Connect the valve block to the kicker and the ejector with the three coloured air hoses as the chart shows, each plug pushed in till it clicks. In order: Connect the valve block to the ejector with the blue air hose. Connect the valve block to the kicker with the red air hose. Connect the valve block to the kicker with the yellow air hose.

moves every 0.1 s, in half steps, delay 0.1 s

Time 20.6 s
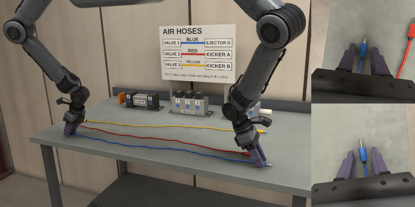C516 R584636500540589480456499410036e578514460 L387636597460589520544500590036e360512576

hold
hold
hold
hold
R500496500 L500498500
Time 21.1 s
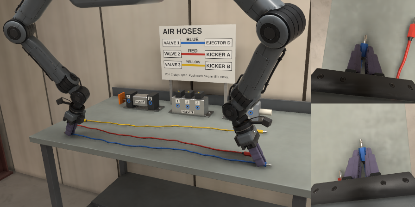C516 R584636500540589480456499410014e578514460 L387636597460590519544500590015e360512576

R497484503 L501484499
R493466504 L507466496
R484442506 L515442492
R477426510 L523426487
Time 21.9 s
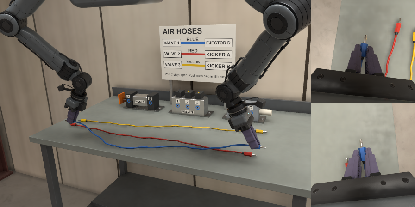C516 R578619502540589480456499410014e580507453 L392619594460590519544500590015e353504576

hold
hold
hold
R501496507501494501500 L514496504500506500500
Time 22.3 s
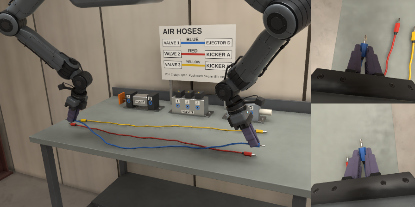C516 R578619503540589479456499410014e580507453 L392619594460589519544500590015e353503576

R503490519501488501500 L531490507500512500500
R511482536501480499500 L554482516500522500500
R513478550500472500500 L572478521500530500500
R516476560500468500500 L585478526500534500500
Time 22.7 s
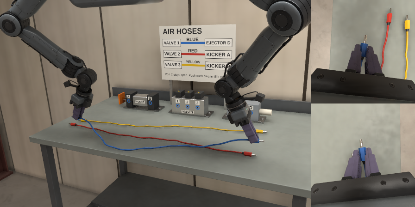C516 R579616508542589485467500406014e583506455 L401616596462589524555500583015e355504580

R515478562500466500500 L589480525500536500500
R516482563500464500500 L589482525500538500500
R515484565500464500500 L589484525500536500500
R515486565500466500500 L591488527499536499500
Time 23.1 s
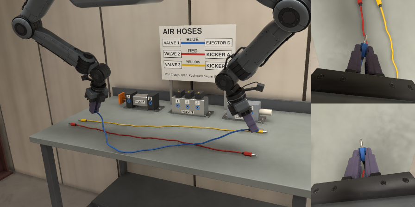C516 R583611522545589496493499400014e589504462 L420611602470589534576500565015e363508590

R516488563501466501500 L591490524499536499500
R515490565501466501500 L589490525500536500500
R515492565500466500500 L592492525500536500500
R513496566500466500500 L592494525500536500500
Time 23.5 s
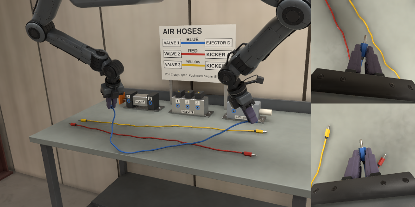C516 R586609536544590508519500402014e593503468 L440609608481589541591500542015e373513599

R513496566500464500500 L592496525499536499500
R516498566500464500500 L592498525499536499500
R515500565501466501500 L592500525500536500500
R513502566501466501500 L592502525500538500500
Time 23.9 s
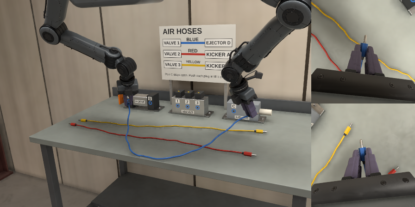C516 R589608551540589519545499411014e595503474 L461608614493590544599500515015e385517605

R513504566500466500500 L592504525500538500500
R513506566500466500500 L589506525500536500500
R513510563500464500500 L589508525499536499500
R515514562500464500500 L589512525499536499500
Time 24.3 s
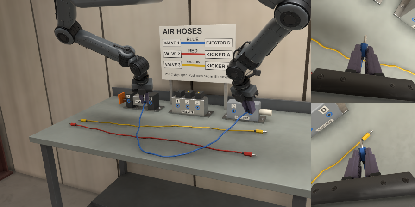C516 R592610566534590529567499425014e596505481 L481609620505589545599501487015e399518611

R513516563501466501500 L589516528499536499500
R513520560501466501500 L589520528500536500500
R514526557500468500500 L585526526500534500500
R515538556500476500500 L581538527499520499500
